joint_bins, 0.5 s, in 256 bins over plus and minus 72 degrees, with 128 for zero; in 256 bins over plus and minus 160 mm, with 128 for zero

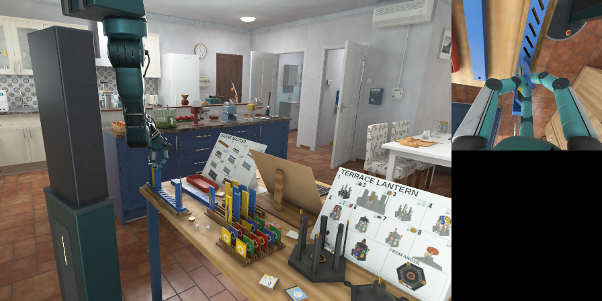R joints -52 21 81 -38 -98 -106, 381 289 153, -8 -3 -100, -87 50 5, 5, tips 0 -9 151, 13 8 153, -7 4 150. Torso joints 837. Base. Camera -419 -825 589, 75 62 -25, 64 -77 2

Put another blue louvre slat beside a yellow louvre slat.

127 125 145 127 123 117 32 128 122 129 134 132 130 120 133 130 128 128 128 128
